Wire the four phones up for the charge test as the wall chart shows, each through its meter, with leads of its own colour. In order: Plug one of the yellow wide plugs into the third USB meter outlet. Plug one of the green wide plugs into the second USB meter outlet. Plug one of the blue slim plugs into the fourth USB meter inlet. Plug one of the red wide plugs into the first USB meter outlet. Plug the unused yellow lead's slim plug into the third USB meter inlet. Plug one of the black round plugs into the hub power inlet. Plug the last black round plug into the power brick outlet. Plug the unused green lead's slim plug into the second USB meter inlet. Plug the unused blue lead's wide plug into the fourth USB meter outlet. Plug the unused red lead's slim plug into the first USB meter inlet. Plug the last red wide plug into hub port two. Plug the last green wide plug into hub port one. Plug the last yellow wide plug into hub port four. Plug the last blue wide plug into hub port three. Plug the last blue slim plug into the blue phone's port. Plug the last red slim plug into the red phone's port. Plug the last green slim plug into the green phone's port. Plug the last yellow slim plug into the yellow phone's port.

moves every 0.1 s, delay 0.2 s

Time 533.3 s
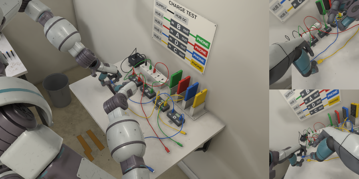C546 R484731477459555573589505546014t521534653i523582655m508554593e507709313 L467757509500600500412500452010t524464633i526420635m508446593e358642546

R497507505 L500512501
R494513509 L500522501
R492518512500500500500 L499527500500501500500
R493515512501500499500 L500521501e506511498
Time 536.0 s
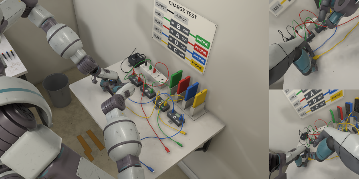C546 R481738482459555573589504546014t521534653i523582655m508554593e502715318 L467769509500600500412500453002t524458634i527425636m508446593e361649545

Lt501494496i501506496m500501496
L500498500m500500496
L500493500t500493498i501507497m500500496
L501489500497500498500m500500496
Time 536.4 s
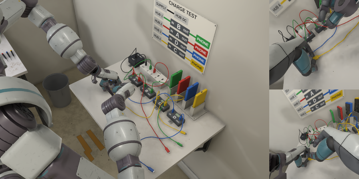C546 R481738482459555573589504546014t521534653i523582655m508554593e502715318 L467769509500600500412500453001t524458632i527427634m508446590e361649545

L501487499492500495500m500500496
R497507506 L500488499488500493500t501493497i501508497m500500496
R491521517e491514516 L500488500486500492500m500500496e475495500
R486530524e485520523 L500489500485499492500
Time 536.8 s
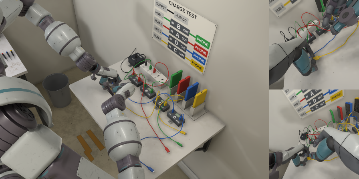C546 R481739483459555573589504546014t521534653i523582655m508554593e502716318 L468764508506599491412501453001t524458633i527427635m508446584e355647545

R486530525e484520523 L501489500484499492500t501492497m500499497
R490521518 L501491499488500494500
R495510508 L501495499493500496500
hold
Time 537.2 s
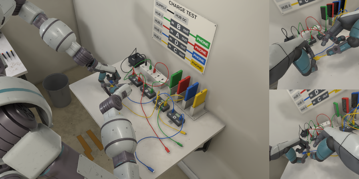C546 R476749491459555573588504547014t521534653i523582655m508554593e497721325 L468760508515595474412501452001t524458633i527427635m509445580e348646545

R501500499
hold
hold
hold
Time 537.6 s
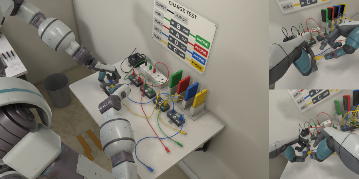C546 R476750492459555573589504546014t521534653i523582655m508554593e496723327 L469759507517594470412501452001t524457633i527427635m509445580e346646545

hold
hold
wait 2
L500500499
hold
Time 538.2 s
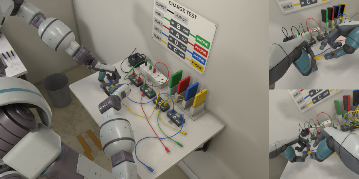C546 R476751492459555573589504546014t521534653i523582655m508554593e496723327 L468759507517594470412501452001t524457633i527427635m509445580e346646545

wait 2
R495508504504503497500
R491516508507506494500
R487519510506505495500
R491512512503503497500
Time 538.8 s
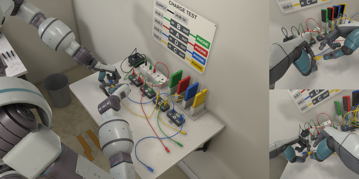C546 R474754494464553576590499543014t521534653i523582655m508554593e488729327 L469759507517594470412501452001t524457633i527427635m509445580e346647545

R495508511
R497507508e493504508
Re497502504
R499501501
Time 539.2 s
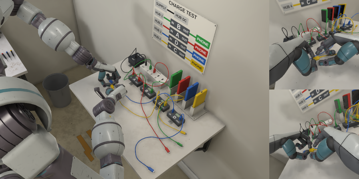C546 R472757498467552579591496541014t521534653i523582655m508554593e481733330 L468759507517594470412501452001t524457633i527427635m509445580e345646545

hold
hold
hold
hold
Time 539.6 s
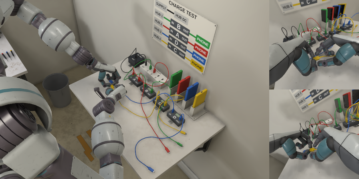C546 R471758498467552579591496541014t521534653i523582655m509554593e481734331 L468759507517594470412501452001t524457633i527427636m509445580e346646545

hold
hold
Rm500501500
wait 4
Rt500501500m500500501
R499499501501502499500t500504500i500496500
Rt500505500i500495500m500499500
R498499500501502499500t500505500i501495500
Rt500505500i501495500
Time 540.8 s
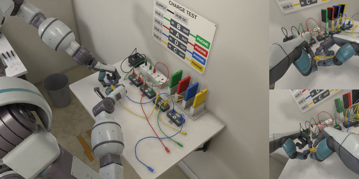C546 R472758498468552579591495540012t521535653i523581655m509555593e480734331 L469759507517594470412501452001t524457633i527427636m509445580e346646545

Rt500504500i501495500
Rt500504500i500495500 Lt502493497i502508495m500499499
Rt500502500i500498500
Rt501509497i501491497m500500499
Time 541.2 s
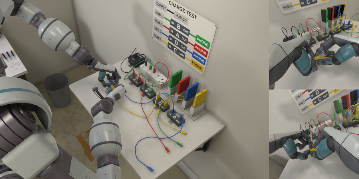C546 R471757498470552580592494538004t521540654i524575655m509554592e478736331 L468759507517594470412501452001t524457633i527427636m509445580e346646545

Rt502517495i503484495m500500496
Rt502521493i503480493
Rm500500496
Rm500500496
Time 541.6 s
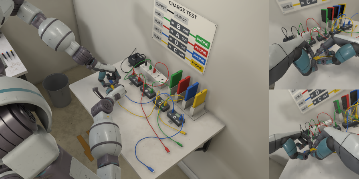C546 R471757498470552580592494538001t521542653i524573655m509554591e478736331 L468759507517594470412501452002t524458633i527427635m508444579e346646545

Rm500500496
Rm500500496
hold
Rm500500496
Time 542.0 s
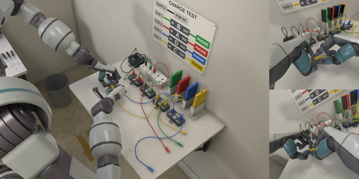C546 R471757498470552580592494538001t521542653i524573655m509555585e478736331 L468759507517594470412501452002t525458633i527428635m508444579e346646545

hold
Rm500500497
Rt506519494m500501498
Rt508519494
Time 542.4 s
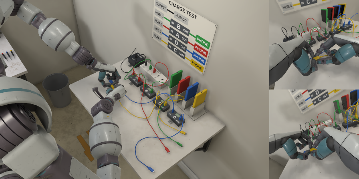C546 R471757498470552580592494538001t521542653i524573655m509555581e478736331 L468759507517594470412501452002t525458633i527428635m508444579e346646545

Rt509519494
hold
hold
Rt505519494
